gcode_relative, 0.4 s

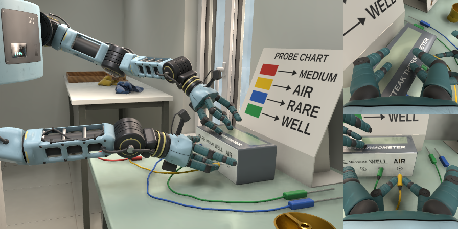R 663 -169 61, 86 41 -31, 43 -90 0, 112, tips 19 -92 115, 19 92 115, -19 10 129, -19 -14 131. L 700 -42 117, 67 -41 -62, -53 -85 0, 46, tips 19 31 131, 19 -31 131, -19 -29 131, -19 29 131. Base. Camera 625 -939 326, -9 98 -20, 100 9 1

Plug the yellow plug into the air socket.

T1 G91 G1 X7.7 Y4.7 Z0.3 A0.1 B0.0 C-1.2 S111.7
T2 G91 G1 X0.0 Y0.0 Z0.0 A0.0 B0.0 C0.0 S46.5
T2 M100 (middle) 0.0 -1.2 0.1
T2 M100 (ring) 0.0 1.9 0.1
